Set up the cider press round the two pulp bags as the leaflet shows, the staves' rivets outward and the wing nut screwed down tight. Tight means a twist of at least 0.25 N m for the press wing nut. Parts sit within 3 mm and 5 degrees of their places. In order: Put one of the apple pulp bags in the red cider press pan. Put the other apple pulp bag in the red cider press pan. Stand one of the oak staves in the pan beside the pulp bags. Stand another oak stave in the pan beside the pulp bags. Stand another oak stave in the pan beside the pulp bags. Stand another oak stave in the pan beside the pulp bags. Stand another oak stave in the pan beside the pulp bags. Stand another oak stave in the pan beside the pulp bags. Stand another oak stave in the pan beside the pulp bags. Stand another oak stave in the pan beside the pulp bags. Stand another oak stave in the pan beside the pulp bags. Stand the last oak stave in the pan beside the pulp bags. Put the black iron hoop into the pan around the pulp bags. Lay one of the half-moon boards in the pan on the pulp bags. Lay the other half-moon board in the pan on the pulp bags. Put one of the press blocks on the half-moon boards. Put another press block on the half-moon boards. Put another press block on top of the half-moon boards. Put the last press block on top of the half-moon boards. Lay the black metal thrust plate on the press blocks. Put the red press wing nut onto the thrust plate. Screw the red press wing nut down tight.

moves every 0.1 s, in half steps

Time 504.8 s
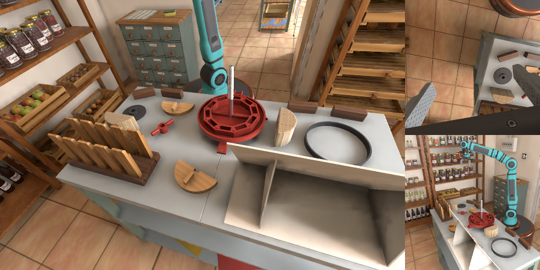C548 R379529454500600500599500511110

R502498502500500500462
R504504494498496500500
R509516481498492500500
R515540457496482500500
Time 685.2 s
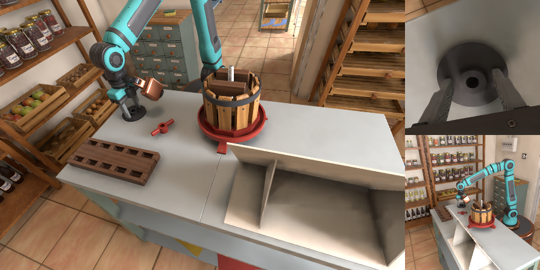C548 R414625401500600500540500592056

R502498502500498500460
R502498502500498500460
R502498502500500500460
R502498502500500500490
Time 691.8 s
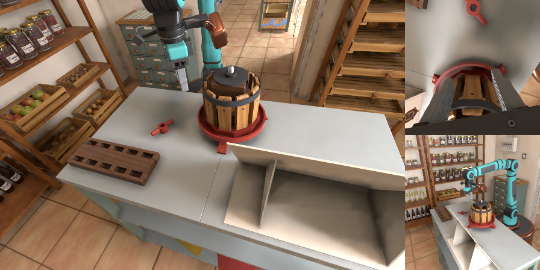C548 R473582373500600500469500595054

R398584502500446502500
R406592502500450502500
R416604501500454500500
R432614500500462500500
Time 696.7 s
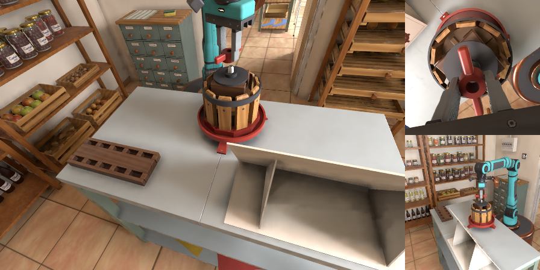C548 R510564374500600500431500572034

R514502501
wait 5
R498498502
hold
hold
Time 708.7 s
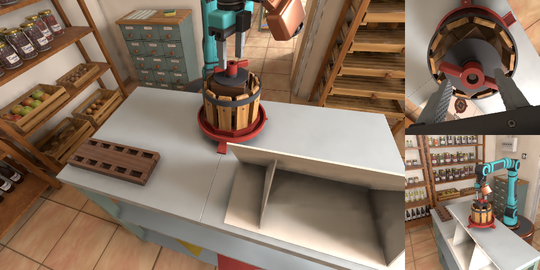C548 R511565374500600500568500573060

R499404514
R497404524
R498410534
R498426538
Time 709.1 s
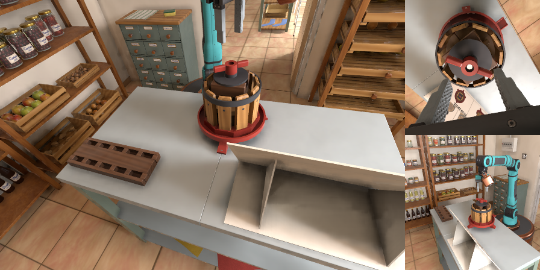C548 R511549378500600499567500574060

R498446536
R497470524
hold
hold
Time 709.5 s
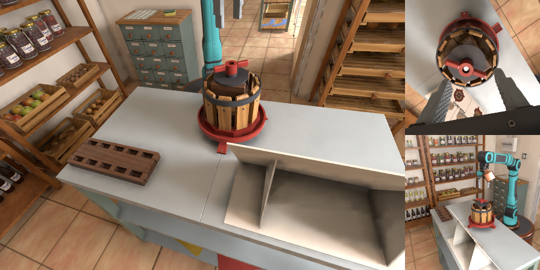C548 R510544382500600499567500574060

hold
hold
hold
hold
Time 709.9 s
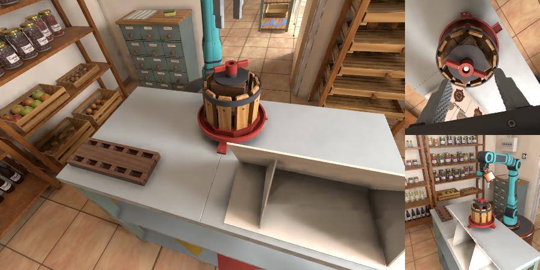C548 R510544382500600499567500574060

hold
hold
hold
hold
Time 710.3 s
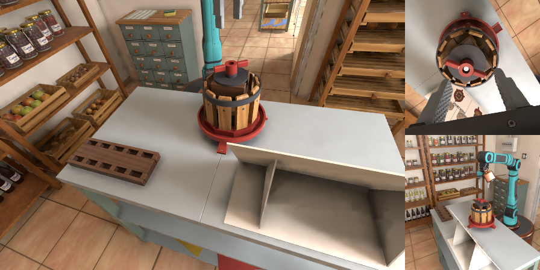C548 R510544382500600500567500574060

done
